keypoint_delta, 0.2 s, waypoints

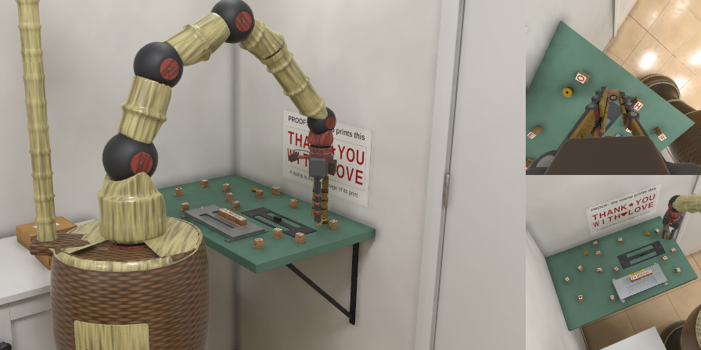R 169 650 1853, 0 100 0, -25 0 -97, 21. Camera 723, 0 28 96, 100 -1 0

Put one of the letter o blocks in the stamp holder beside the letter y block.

R461488522498500488498500511
